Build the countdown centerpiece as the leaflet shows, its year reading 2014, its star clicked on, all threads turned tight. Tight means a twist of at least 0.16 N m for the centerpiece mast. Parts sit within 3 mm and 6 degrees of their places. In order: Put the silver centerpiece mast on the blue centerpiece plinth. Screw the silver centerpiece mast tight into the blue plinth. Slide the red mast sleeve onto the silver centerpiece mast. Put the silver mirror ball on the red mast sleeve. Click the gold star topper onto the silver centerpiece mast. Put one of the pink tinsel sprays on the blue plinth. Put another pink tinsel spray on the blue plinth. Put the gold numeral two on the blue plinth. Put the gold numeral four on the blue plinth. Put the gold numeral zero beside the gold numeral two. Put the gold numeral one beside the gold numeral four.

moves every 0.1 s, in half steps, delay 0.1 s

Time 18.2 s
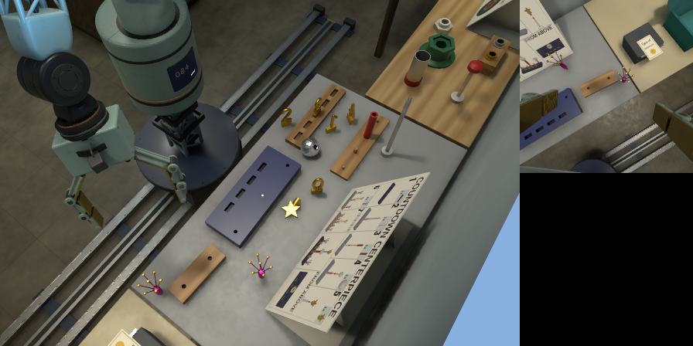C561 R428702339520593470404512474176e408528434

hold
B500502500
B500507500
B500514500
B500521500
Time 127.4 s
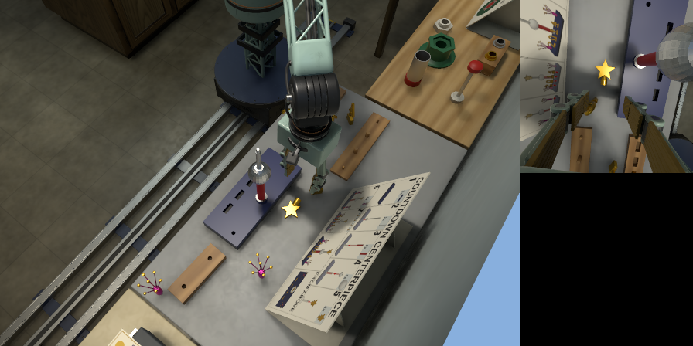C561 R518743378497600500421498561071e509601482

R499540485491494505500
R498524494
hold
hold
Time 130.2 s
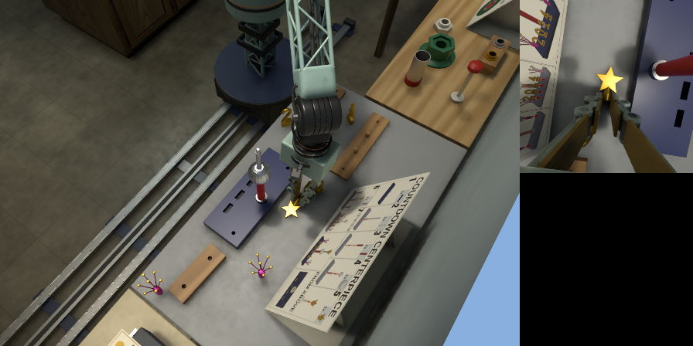C561 R518761375494599492419500559017e512610478

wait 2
R499474503
R499446509499504498500
R498424518501522491500
R497424527507542483500
R496428531510552480500
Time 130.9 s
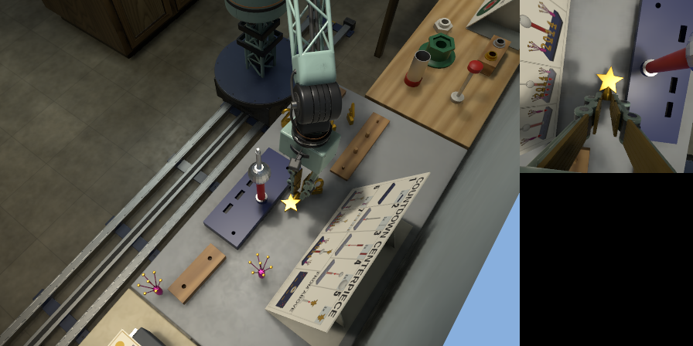C561 R518752377495599490424503564017e510601482

R497432533511554477500
R497440533513554476500
R497444533515554476500
R498446530517552477500
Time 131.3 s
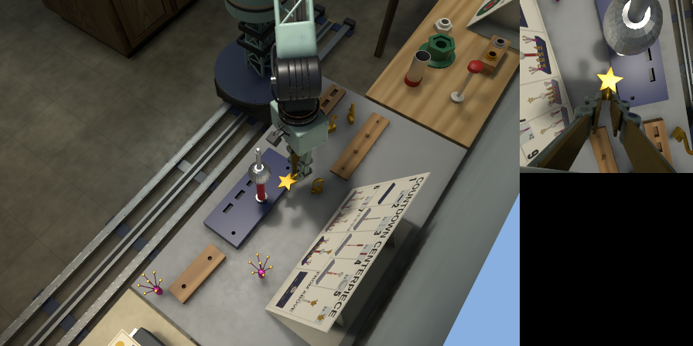C561 R517737383508600495455508589017e504590487

R498448530517552477500
R497450529519552476500
R496452529519552476500
R497454529521550476500
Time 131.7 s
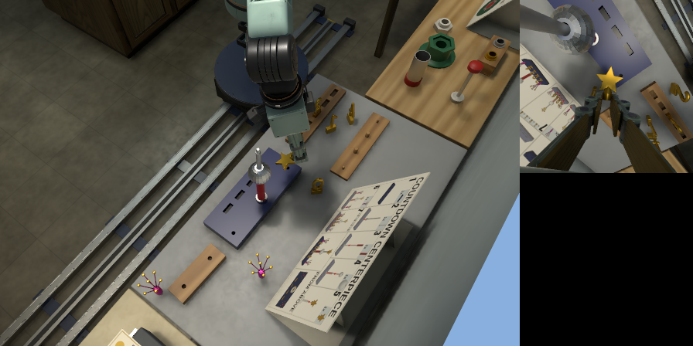C561 R516724391524597500499501600017e494580493

R499452528521548476500
R497454529523548475500
R497456527525548474500
R497456527527548474500
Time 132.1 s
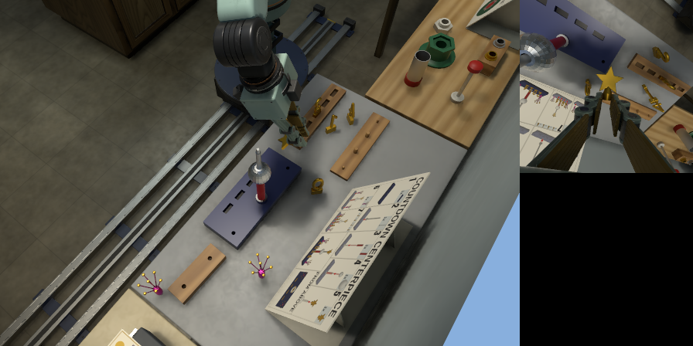C561 R516716396538593501530487594017e488576496

R499458526527546475500
R498456524529546475500
R498456524529546473500
R498458524530544472500
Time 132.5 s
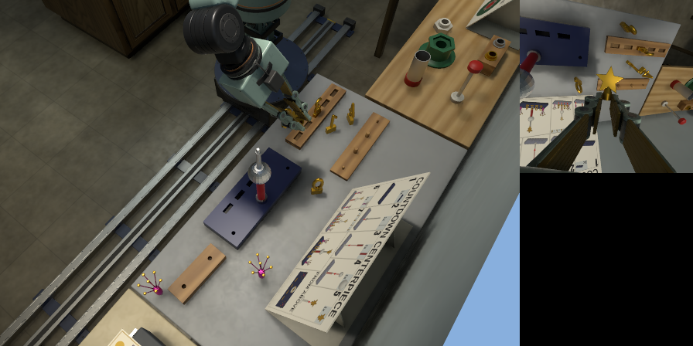C561 R516705402555584501559460570017e479570501

R496458525532542472500
R494458524532540472500
R494458524534540471500
R494458524534540471500
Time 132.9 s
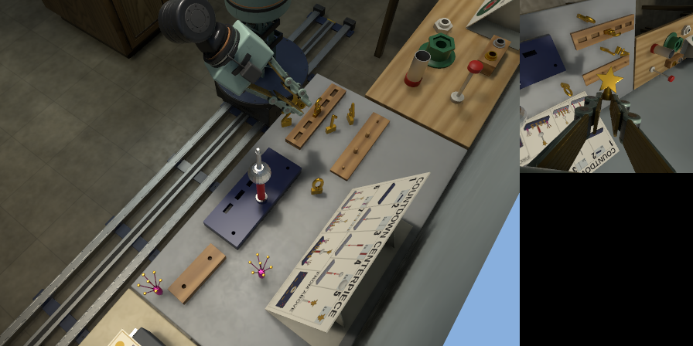C561 R515697407568574499567439542017e474567504

R491460522534538471500
R487460524536536470500
R484462521536536470500
R481464519536534470500
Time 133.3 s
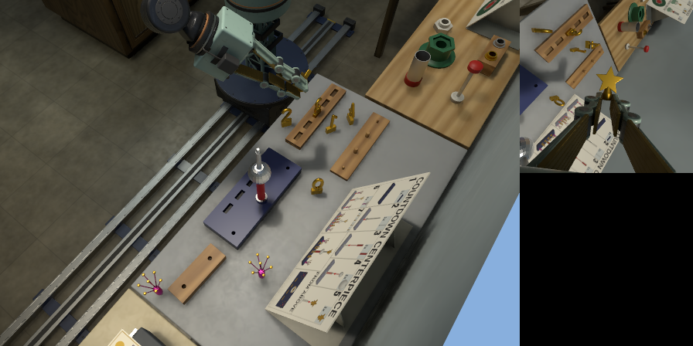C561 R513687413581558492558419500017e465563510

R477466519537534468500
R470470517537534468500
R464476513535532468500
R460484506535532468500
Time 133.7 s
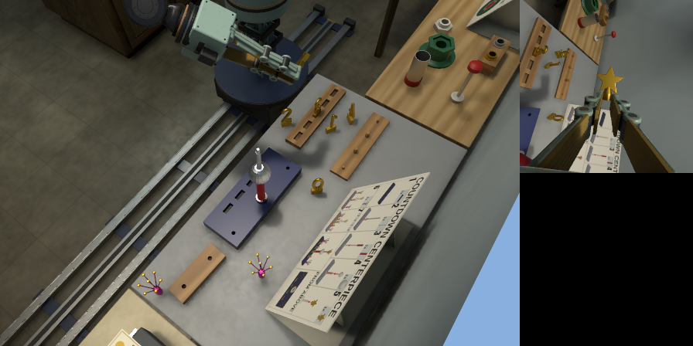C561 R508681416588545484538413468017e459562512

R455496499537530466500
R455502486534530465500
R456506473534530465500
R465510461535528462500
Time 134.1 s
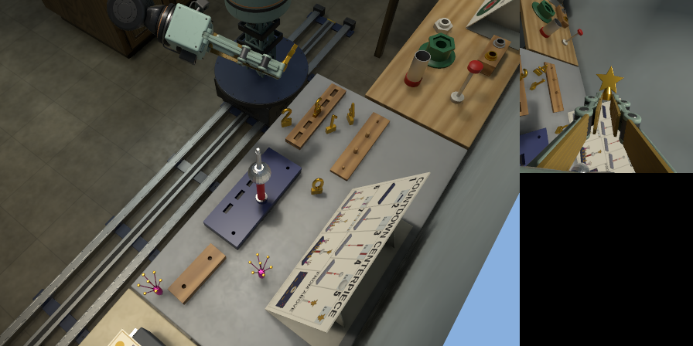C561 R499679416592529472507421439017e450566512

R468512452533526461500
R475514443532526459500
R480514439531526457500
R486516431531524457500
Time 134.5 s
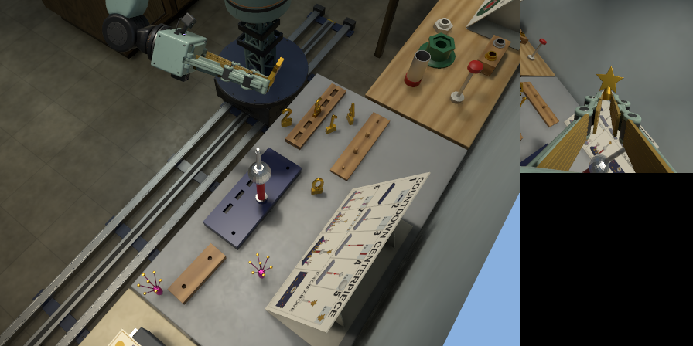C561 R492681406591513461475442422017e443577506

R488518424531522455500
R489524415528520452500
R490530412525518451500
R492536418523516456500
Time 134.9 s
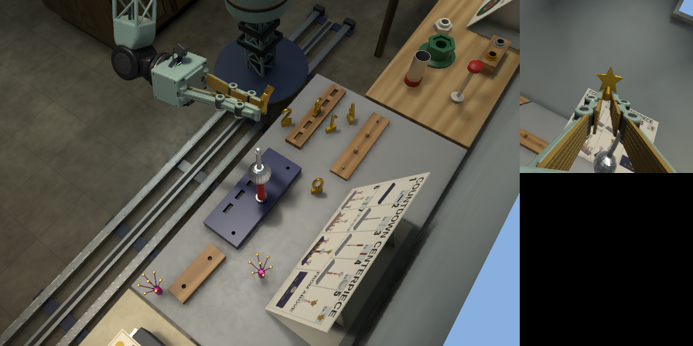C561 R489684390587495450451475417017e441592495

R493540432517514464500
R497540456510512480500
R500536477
R501520491
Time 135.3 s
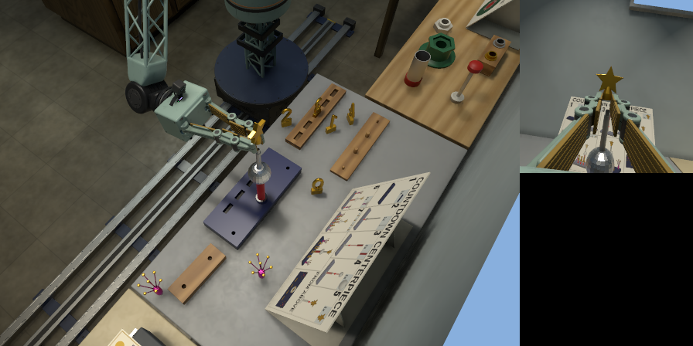C561 R487693375580481443442500418017e442610486

hold
R502500499
R502500499500500500500
hold
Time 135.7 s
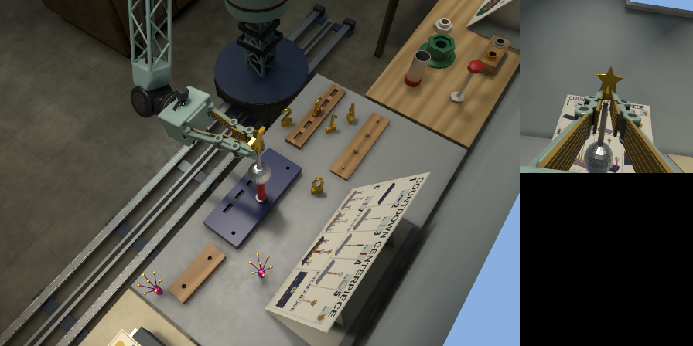C561 R487695374579481441440500420017e443612485

hold
hold
R501504502501504502500
R501510502503508501500
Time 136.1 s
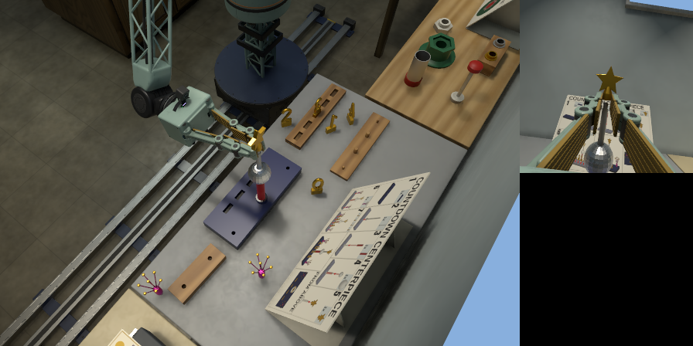C561 R487695374579481441440500420017e443613484

R501512502
R500512500
R500512500
R500510500
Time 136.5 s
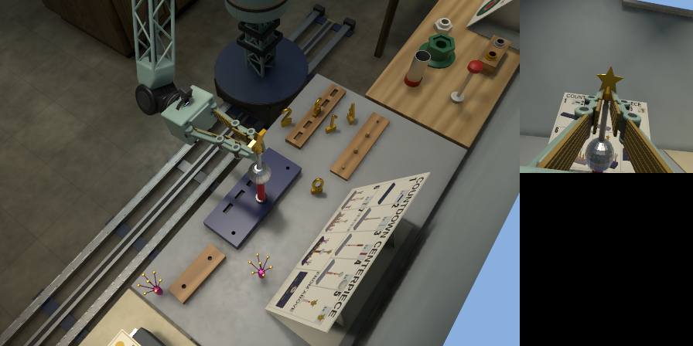C561 R487698375576482438437501422017e443612484

R500510500
R500510500
hold
R500500500
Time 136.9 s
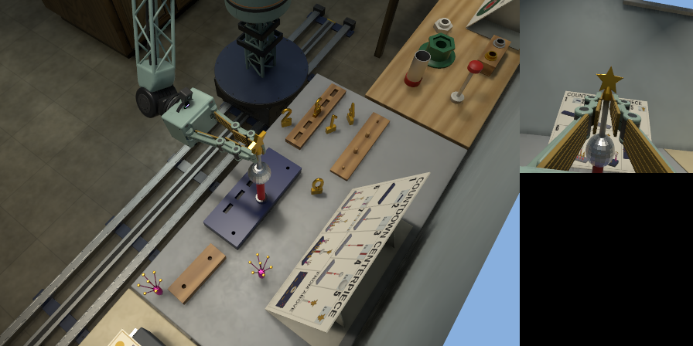C561 R487699375577481439438500422017e443614484

hold
hold
hold
hold
hold
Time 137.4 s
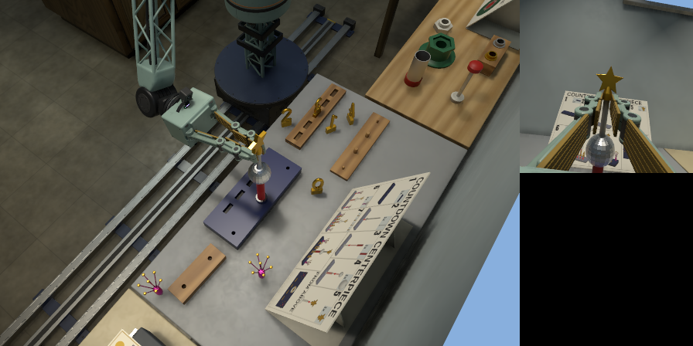C561 R487699375577482439438500422017e443613484

R500506500
R500510500
R500514500
R500518500
hold
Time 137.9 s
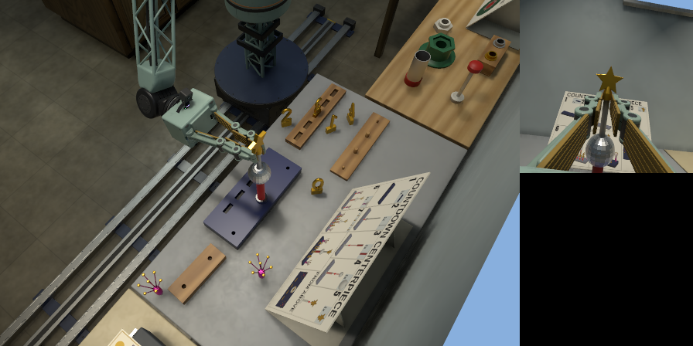C561 R487699375577481439438500422017e443614484

hold
R500510500
R500506500
R500502500
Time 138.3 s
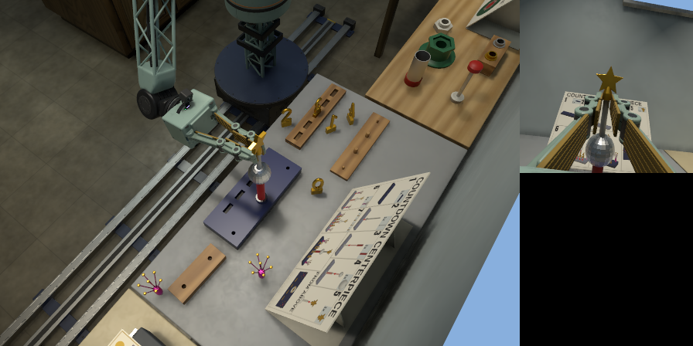C561 R487700374577480439438500422017e443615483

R500498500
hold
hold
hold
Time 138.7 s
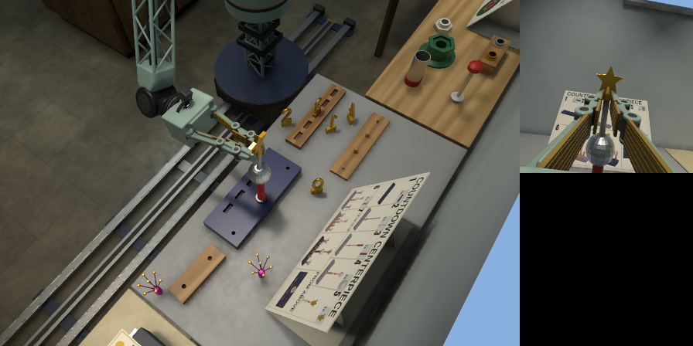C561 R487700375577482439438500422017e443614484

hold
hold
R500498500500500500515
hold
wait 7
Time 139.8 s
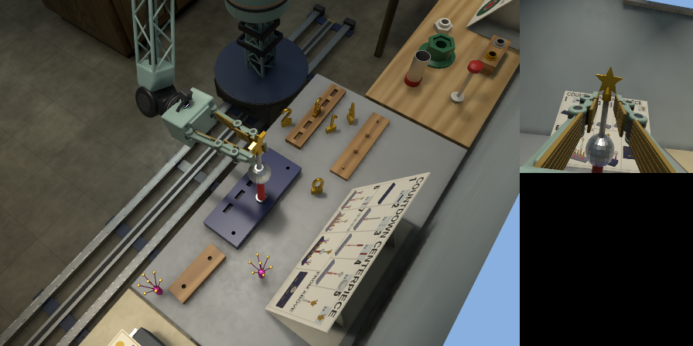C561 R487699375577482439438500422032e443613484

hold
R482506515500500500512
R463512526
R438522524501502504500
R431536508505504507500
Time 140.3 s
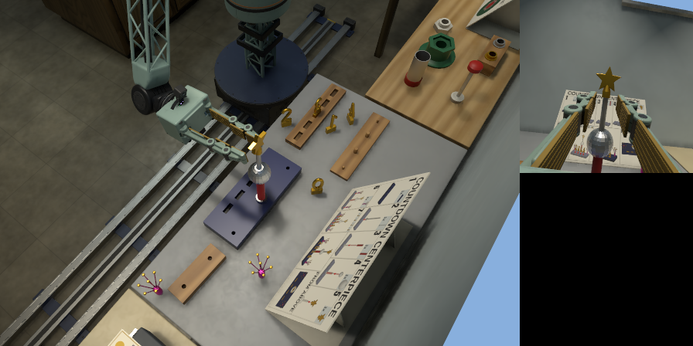C561 R482701378576482438437500422044e440614485

R427548479510506511500
R435556453514510516500
R442560438518512521500
R448560431523516524500
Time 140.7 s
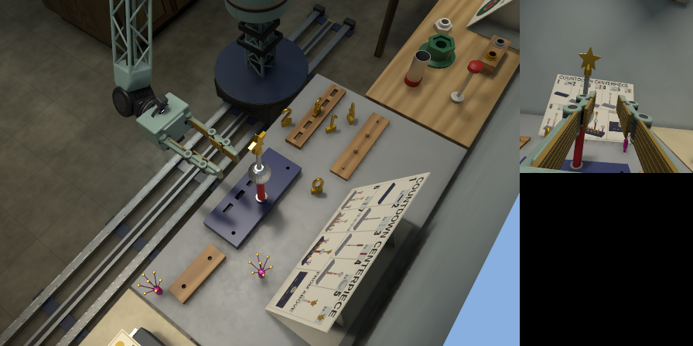C561 R467712372574493434433500425044e431618487

R464562428526520525500
R482564426526522525500
R505568424528524526500
R527568427528524526500
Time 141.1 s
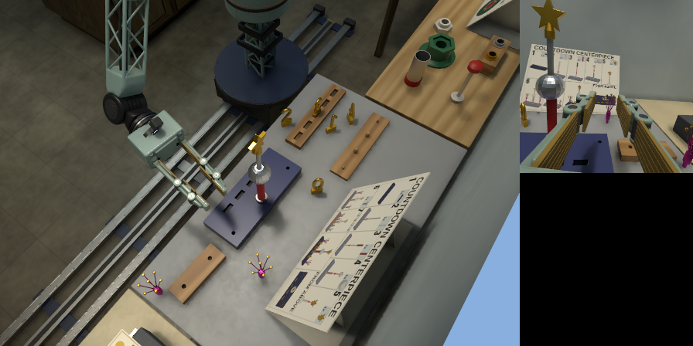C561 R461727354566519427426501433044e434620485

R547562435528522524500
R559560439528522524500
R567554442527522522500
R568552446524520519500
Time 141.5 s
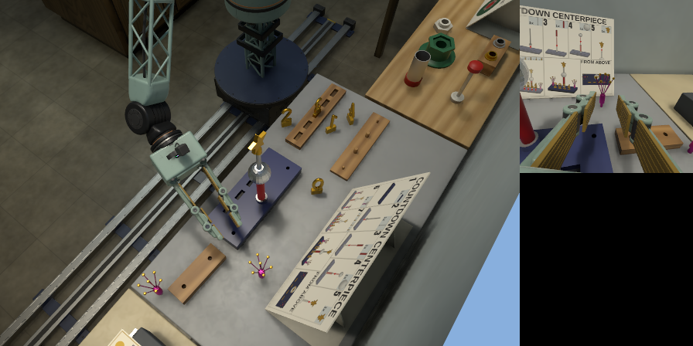C561 R471739343555538426419501441044e446619481

R557546450518516515500
R547538458512510511500
R533528467
R525520474501504504500
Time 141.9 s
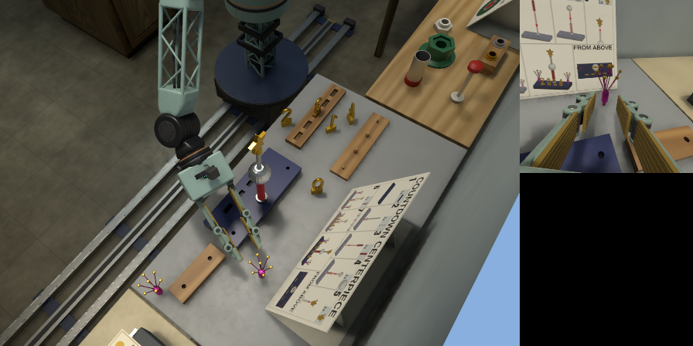C561 R482748333546551427415501447044e460621476

R514510485
hold
hold
hold
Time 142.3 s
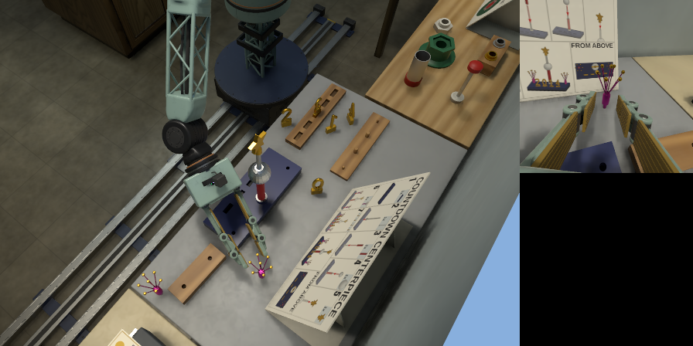C561 R484750330545551427415500448044e463624475

R508512487500502500500
R516520473
R522528467
R518522468
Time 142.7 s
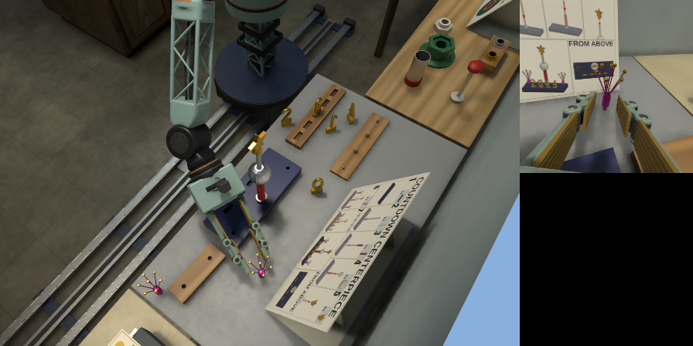C561 R486753326544552427414501448044e464627473

R512516474
R509512484
R506504492498502501500
R502504495
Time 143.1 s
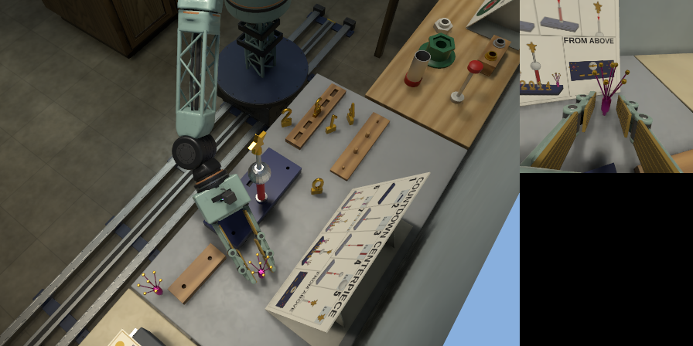C561 R489756322544552427414500449044e467635471

hold
hold
hold
R500500500500500500460
